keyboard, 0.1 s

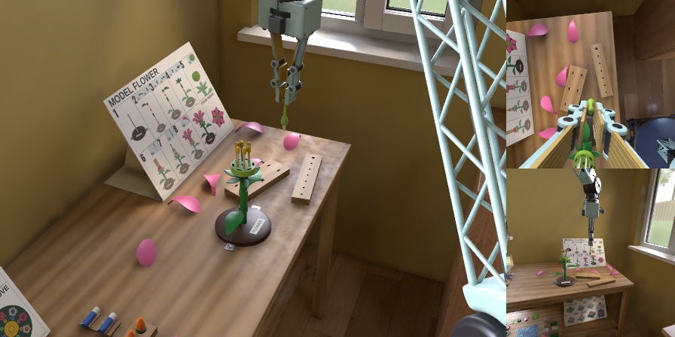R 86 643 1257, 0 100 2, 81 1 -58, 12. Base. Camera 943, 1 57 82, 100 -1 0

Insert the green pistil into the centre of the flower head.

> a13 r13 s19 x12
